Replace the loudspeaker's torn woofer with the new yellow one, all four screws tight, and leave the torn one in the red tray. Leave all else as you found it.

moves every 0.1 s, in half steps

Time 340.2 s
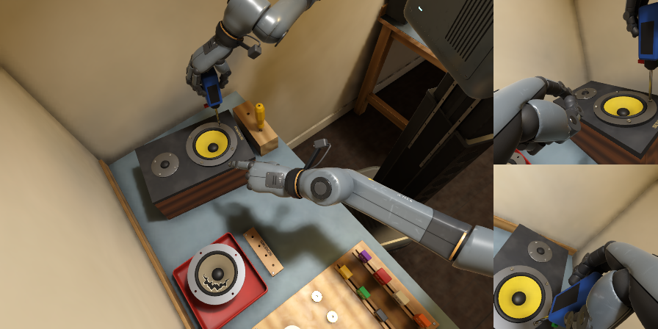C562 R464651388498600500402498480035t511525622i526574624m506579624r484582621e536633465 L489676340472584547595530502000t535422594i530390621m506460565r487462559e600628270

R497506505
R497500505
R499494504t517533488m499490498r500494500e494494501
R499492504500506500500
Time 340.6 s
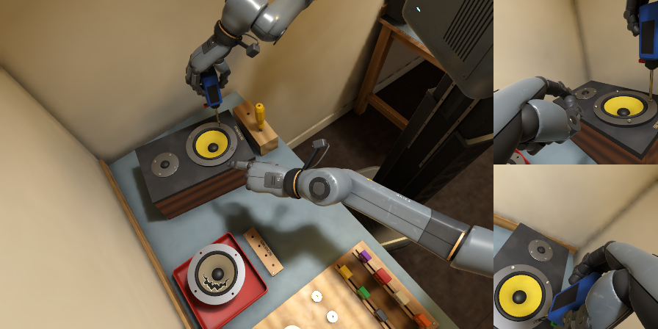C562 R464651388500600500402500479035t513525623i526574624m506579624r484581621e536632465 L489676340473584547595530502000t535422594i530390621m506460565r487462559e600628270

R499492504500502500500
R500490502500494500500
R500488502500488500500t515532488i498485497m499490498r500494499
R500486502498486502500
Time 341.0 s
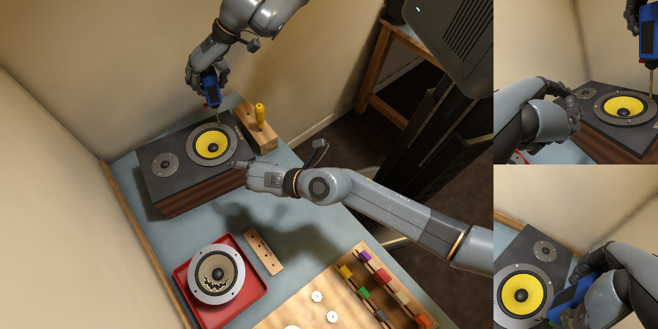C562 R464650389501600500405501470035t518525623i526576624m506579624r485579621e536631467 L489676340473584547595530502000t535422594i530390621m506460565r487462559e600628270

R500486500498488502500
R502488500500490502500
R504488497500492502500t509531488i498482496m499491498r500496500 L504498497
R504488497500496502500
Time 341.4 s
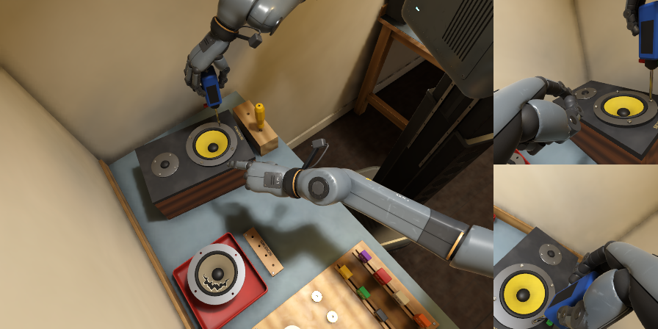C562 R463650389500600500408500461035t521526623i526576625m506578625r485576621e536630469 L489676340473584547595530502000t535422594i530390621m506460565r487462559e600628269

hold
Rt506530488m499491498r500496499
R504488497
hold
R504488497498500500500t505531488
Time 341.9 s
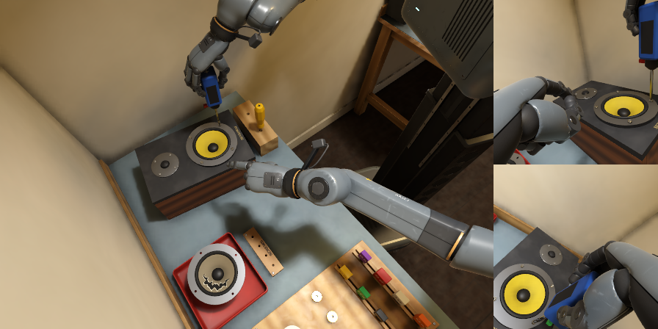C562 R463650389500600500408500460035t521526623i526576625m506578625r485576621e536630469 L488676340473584547595530502000t535422594i530390621m506460565r487462559e600628269

R504488499498496500500 L504500501
R504488501500494502500
R504488499500492502500t503530488r500497500
R504488499500492500500
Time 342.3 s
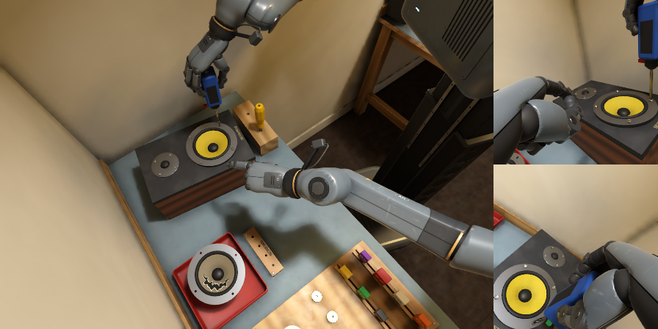C562 R463649389499600500411499454034t523527623i526577625m506577625r485575621e536629470 L489676340473584547595530502000t535422594i530390621m506460565r487462559e600628270

R504488499500492500500 L504498499
hold
Rt500529489r500497500
R500502502
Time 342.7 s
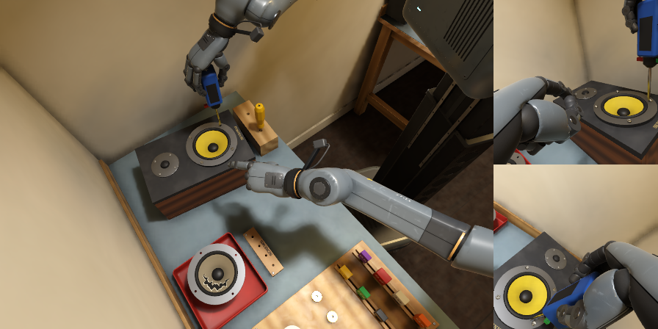C562 R464649389500600500412500452034t522527623i526577625m506578625r485575621e536628470 L489676340473584547595530502000t535422594i530390621m506460565r487462559e600628270

hold
hold
Rt499529489r500496499
hold
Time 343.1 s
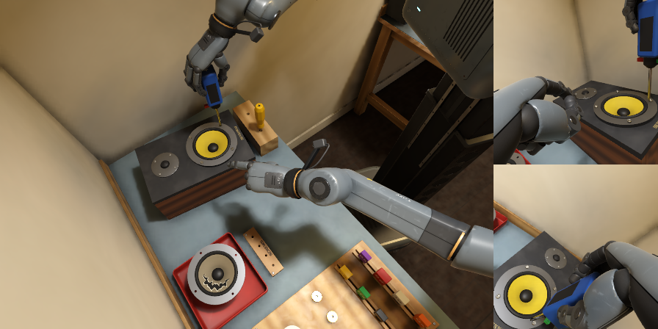C562 R464649389500600500412500452034t521527623i526577625m506578625r485575621e536628470 L489676340473584547595530502000t535422594i530390621m506460565r487462559e600628270

R502498502
hold
hold
hold
R502484498500506500500t499529489
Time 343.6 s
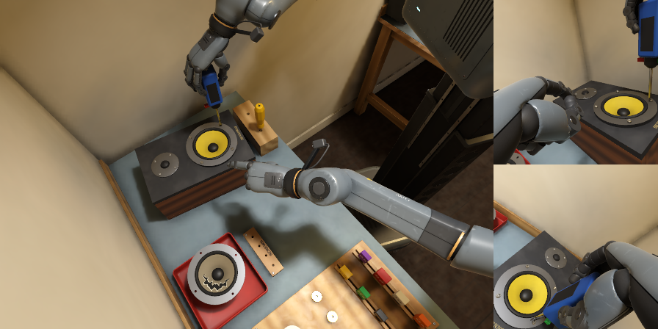C562 R464649389500600500412500452034t520527623i526577625m506578625r485575621e536628471 L489676340473584547595530502000t535422594i530390621m506460565r487462559e600628270

R505474493500512502500
R515476469500518502500
R527488443500522500500
R534494425500526500500
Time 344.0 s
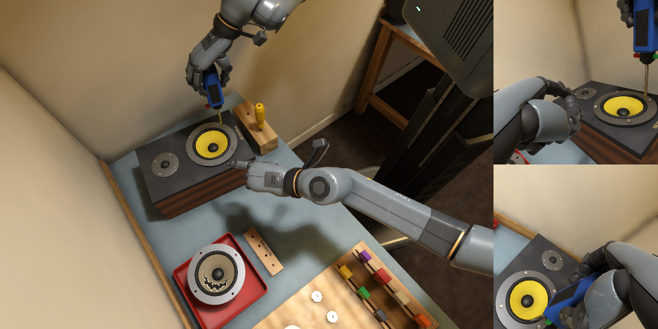C562 R467645383500600500407500464034t518527623i526576625m506578625r485576621e533630465 L489676340473584547595530502000t535422594i530390621m506460565r487462559e600628270

R537498419500528500500
R534500427500524500500
R527500445500518500500
R517498471
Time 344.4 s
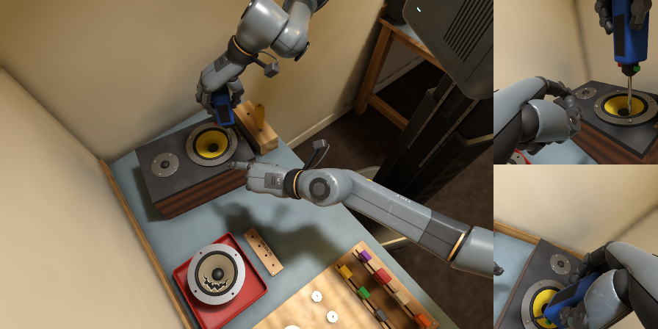C562 R473646367500600500402500481034t518527623i526576625m506578625r485576621e529633450 L489676339473584547595530502000t535422594i530390621m506460565r487462559e600628270

R507498493
hold
hold
Rt500529489i499482496m500490497r501495499
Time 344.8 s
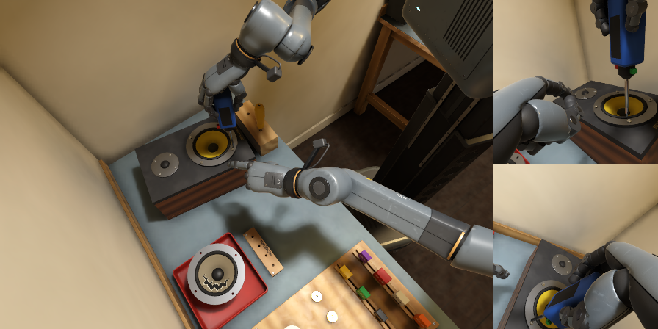C562 R474646367500600500402500482034t518527623i526576625m506578625r485576621e529633449 L489676340473584547595530502000t535422594i530390621m506460565r487462559e600628270

hold
R500496498
hold
R500498500
